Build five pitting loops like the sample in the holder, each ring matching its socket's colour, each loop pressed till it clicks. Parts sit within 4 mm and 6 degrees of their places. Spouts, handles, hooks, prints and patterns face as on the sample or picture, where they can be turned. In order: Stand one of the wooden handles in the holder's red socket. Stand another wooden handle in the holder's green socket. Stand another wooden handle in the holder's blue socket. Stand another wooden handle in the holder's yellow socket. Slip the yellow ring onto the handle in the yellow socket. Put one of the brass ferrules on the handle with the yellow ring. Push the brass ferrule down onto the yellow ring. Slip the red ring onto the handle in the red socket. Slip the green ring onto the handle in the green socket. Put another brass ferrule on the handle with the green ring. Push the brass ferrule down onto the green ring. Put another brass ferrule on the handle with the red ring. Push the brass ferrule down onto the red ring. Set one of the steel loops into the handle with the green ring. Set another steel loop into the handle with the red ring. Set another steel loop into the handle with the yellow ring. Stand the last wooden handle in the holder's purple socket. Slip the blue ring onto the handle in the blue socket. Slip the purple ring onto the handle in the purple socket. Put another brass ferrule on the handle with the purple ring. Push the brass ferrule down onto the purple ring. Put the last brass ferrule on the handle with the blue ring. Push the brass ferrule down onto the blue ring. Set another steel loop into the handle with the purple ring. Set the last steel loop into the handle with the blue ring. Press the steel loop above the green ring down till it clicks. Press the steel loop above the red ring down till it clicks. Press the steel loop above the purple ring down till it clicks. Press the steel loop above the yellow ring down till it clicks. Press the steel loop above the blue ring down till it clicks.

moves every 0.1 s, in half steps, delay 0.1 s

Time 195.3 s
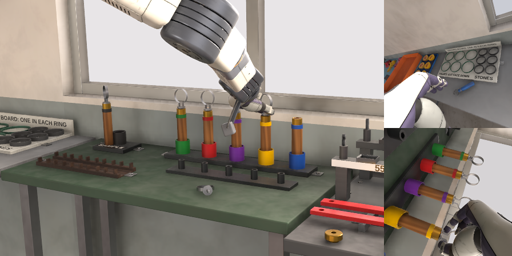C513 R539569604571544555438500579006t515531624i515561626m507544574r490540565l478539559e501512487 L344518615500600500523500403096t515512623i521394624m504394625r487393622l472396602e300514541

Rt501501500i501496499
Rt500505498i501493497m500500498r500501499l501500499
Rt500506498i501493497m500500497r500500497l501500497
R501502498500496500500t500508498i501491497m500500497
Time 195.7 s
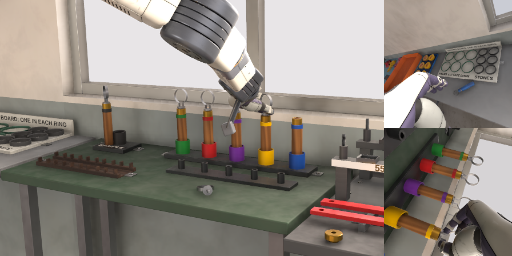C513 R539569604570544555438500579003t515532624i516557626m507544573r491540565l479539559e501512487 L344518615500600500523500403096t515512623i521394624m504394625r487393622l472396602e300514541

R501502498500486500500t500506499i501493498m500500497r500500497l500500497
R503502497498478500500m500500497r500500497
R503502497498476500500m500500497r499501498l500501498
R503502497500476500500i501492498m500500497
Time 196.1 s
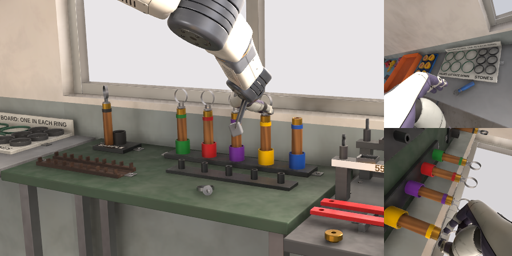C513 R539569604564545562430500572003t515533624i516557626m507544569r491540561l479539555e504507489 L344518615500600500523500403096t515512623i521394624m504394625r487393622l472396602e300514541

R503502497500474500500i501493498r500501499l500501499
R505502497500474500500t501507498i502492497r500501499e516462531
R506502499500474500500t501508498i502491497m500500498r500501498l500501499
R504502499500480500500t501509498i502490497l500501498
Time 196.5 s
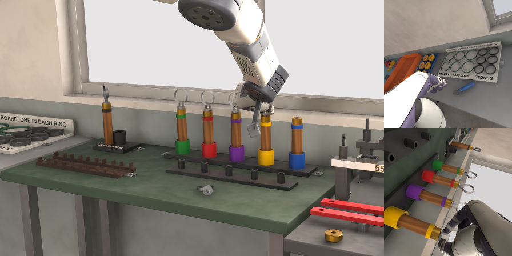C513 R539569604553544573419500559003t515533624i516557626m507544567r490541560l478541554e508500494 L344518615500600500523500403096t515512623i521394624m504394625r487393622l472396602e300514541

R502502500t501510497i502488496m500500497r500501498
Rt500505499i500494498m500500499r500500499
R500500500t500499500i500500499m500500501r500500501l500499501
Rt500497500i500502500m500500502
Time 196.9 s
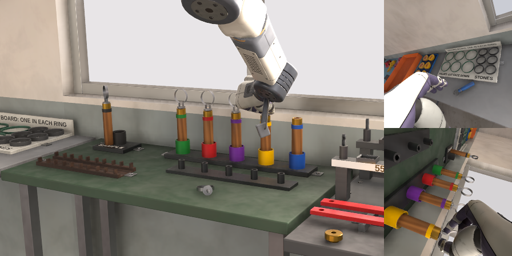C513 R539569604547544576415500553003t515533624i516558626m507544564r490542558l478541552e509497497 L344518615500600500523500403096t515512623i521394624m504394625r487393622l472396602e300514541

Rt500495500i500504500
Rt500491500i500510500m500500502r500500502l500500502
Rt500493500i499511500m500500502r500498503l501499503
R500498500t500498500i499507500m500500502r500498504
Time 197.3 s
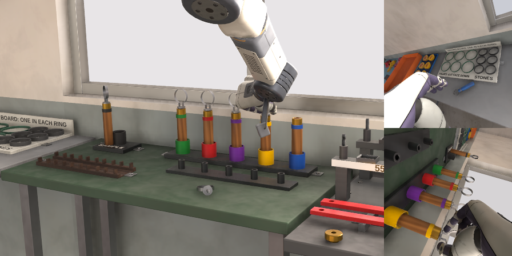C513 R540569604548544576415500553013t515526625i516565626m507544567r490541560l478540554e509497497 L344518615500600500523500403096t515512623i521394624m504394625r487393622l472396602e300514541

Ri499501500m500500502l501499503
Rm500500502r500500502
R498500499m499500502r500500502l500500502
R490500486499502502500m499500502r500500502l500500502
R483498473497506505500t500502500i500497500m500500504
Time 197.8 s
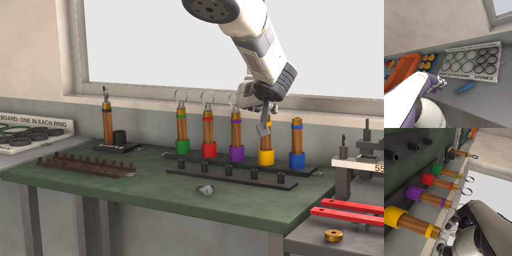C513 R539568604548544576415500553015t515526625i515568626m507544570r490540564l479539558e509497497 L344518615500600500523500403096t515512623i521394624m504394625r487393622l472396602e300514541

R481498472495514512500t500501500i500498500m500500502r500501501
R483500480492522518500m500500502
R484502483492526525500m500500502
R485504483492528527500
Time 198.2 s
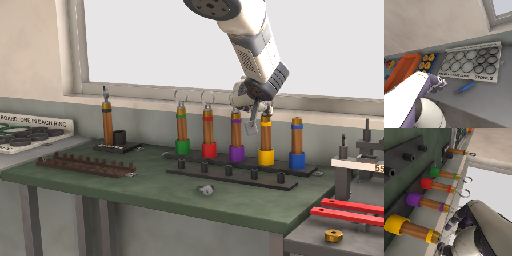C513 R536569599551551570421496561013t515527625i515567626m506544573r490540566l479539560e509495490 L344518615500600500523500403096t515512623i521394624m504394625r487393622l472396602e300514541

R484506483492530527500
R483506482490532527500
R483508482490532525500
R483508482492532525500
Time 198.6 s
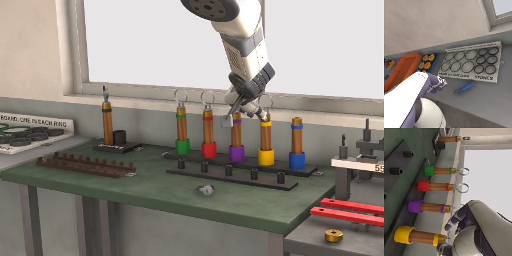C513 R533570595553564556436487576013t515527625i515567626m506544574r490540566l479539560e508496484 L344518616500600500523500403096t515512623i521394624m504394625r487393622l472396602e300514541

R484508483494532524500
R484510483494534524500
R484510483492534525500
R481510482491534523500
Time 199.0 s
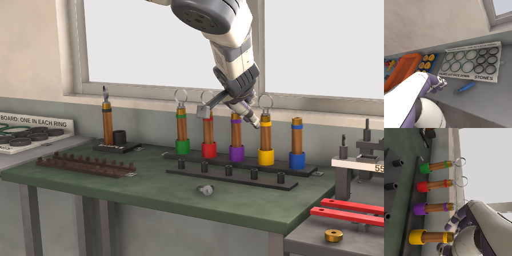C513 R530572591552576540458482589013t515527625i515567626m506544574r490540566l479539560e505501479 L344518616500600500523500403096t515512623i521394624m504394625r487393622l472396602e300514541

R481510482493534522500
R483512480495536520500
R483512482494536518500
R483512482494536518500
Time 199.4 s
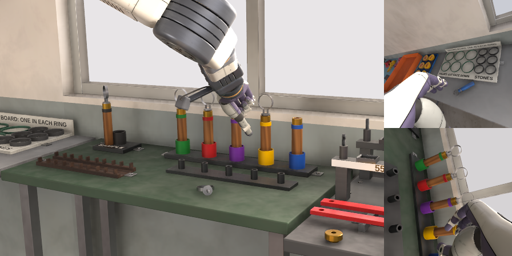C513 R526575586547585524484482597013t515527625i515567626m506544574r490540566l479539560e498512474 L344518615500600500523500403096t515512623i521394624m504394625r487393622l472396602e300514541

R483514482494536518500
R483514482494538518500
R483514480494538516500
R481514480493538514500
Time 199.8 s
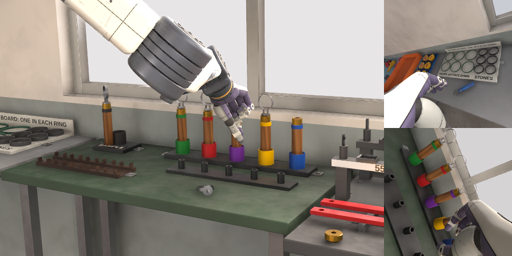C513 R522578582540591509511485598013t515527625i515567626m506544574r490540566l479539560e489524473 L344518615500600500523500403096t515512623i521394624m504394625r487393622l472396602e300514541

R482516478493540512500
R483516480495540512500
R482516478494540510500
R480516478494540510500
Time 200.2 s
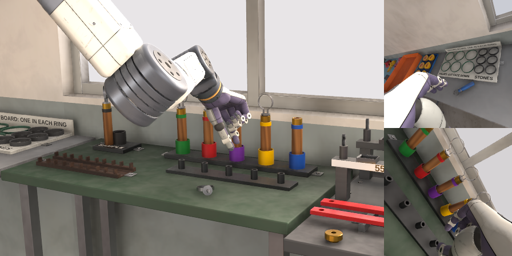C513 R518581577531595496538491592013t515527625i515567626m506544574r490540566l479539560e479534475 L344518615500600500523500403096t515512623i521394624m504394625r487393622l472396602e300514541

R480516478494540508500
R480518478493540506500
R480518478491540504500e466526527
R480518478490542502500
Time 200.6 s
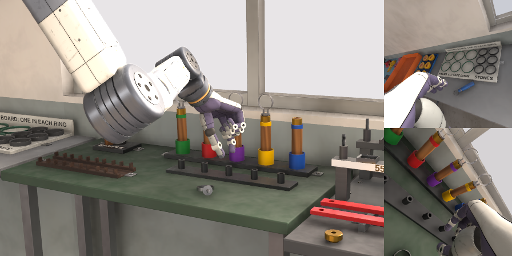C513 R514584572523596485563497578013t515527625i515567626m506544574r490540566l479539560e470541479 L344518615500600500523500403096t515512623i521394624m504394625r487393622l472396602e300514541

R483518480492542500500
R482518478492540500500
R480520478491540498500
R480520478491540496500
